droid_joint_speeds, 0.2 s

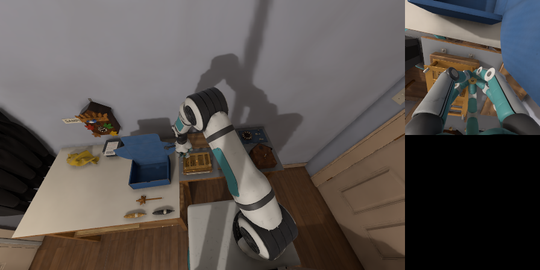R joints -26 52 97 0 31 69, 553 238 965, 0 0 -100, 74 -68 1, 12, tips 0 -14 146, 13 -5 147, 8 11 146, -9 12 147, -14 -4 146. Torso joints 889. Base. Camera 19 180 1829, 62 -7 -78, -11 -99 0

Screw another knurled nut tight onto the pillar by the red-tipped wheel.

[0.00, 0.01, -0.02, 0.02, 0.04, 0.08, 1.00, 0.000, 0.000, 0.000, 0.000, 0.000, 0.000, 0.002, 0.008, 0.003, 0.002, 0.006, 0.001, 0.000, 0.000, 0.000, 0.000, 0.000, 0.000, 0.00]
